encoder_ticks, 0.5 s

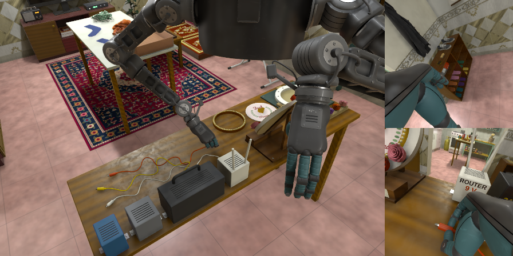R joints -16 59 -76 111 -47 -14 85, 22 -125 32, -26 25 -93, 69 72 0, 1, tips 18 35 106, 19 56 108, 7 45 63, -10 43 56. L joints 58 43 -52 124 43 -98 60, 507 144 464, 0 0 -100, -100 0 0, 96, tips 15 12 123, 21 -106 124, 4 -106 125, -13 -107 122. Torso joints 508. Base. Camera 917 71 891, -73 -24 -64, -26 96 -6
1864,2720,1187,3314,1511,1892,3010,1,18,35,106,19,56,108,7,45,63,-10,43,56,2706,2541,1454,3455,2537,935,2732,96,15,12,123,21,-106,124,4,-106,125,-13,-107,122,508,0,0,2048

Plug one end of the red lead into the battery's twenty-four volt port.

1624,2684,1436,3337,1320,1810,3269,0,18,37,104,20,52,105,6,45,63,-10,43,56,2707,2541,1454,3455,2537,934,2732,96,15,12,123,21,-106,124,4,-106,125,-13,-107,122,508,0,0,2048
